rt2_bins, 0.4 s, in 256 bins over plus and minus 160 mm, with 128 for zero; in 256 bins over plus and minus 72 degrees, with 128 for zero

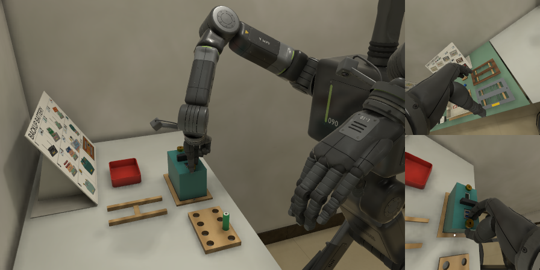R 412 -241 123, 1 -1 -100, -49 -87 0, 32, tips 15 23 124, 24 70 125, 6 71 125, -10 40 66, -21 39 60. L 418 284 339, 0 0 -100, -100 0 0, 96, tips 15 12 123, 21 -106 124, 4 -106 125, -13 -107 122, -28 -104 102. Base. Camera 751 561 627, -38 -82 -42, -91 42 0

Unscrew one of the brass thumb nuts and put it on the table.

0 130 127 128 129 129 124 168 128 128 128 128 128 128 128 128 128 128 128 128 128 128 128 128 127 128 128 128 128 0 128 128 128 128 128 128 128 128 128 128 128 128 128 128 128 128 128 128
